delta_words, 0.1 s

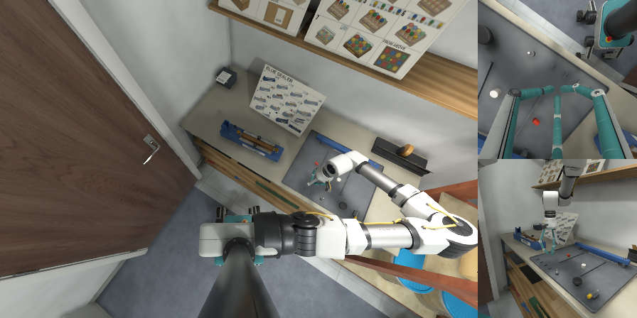R 415 1022 252, 0 100 0, -86 0 50, 15, tips 0 -14 200, 12 7 199, -12 7 200. Base. Camera 1103, -1 93 36, 100 1 0

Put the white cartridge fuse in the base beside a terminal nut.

R right 44 down 7 near 55 tipaway 0 open 1t500500500i500500500m500500500 B500500500
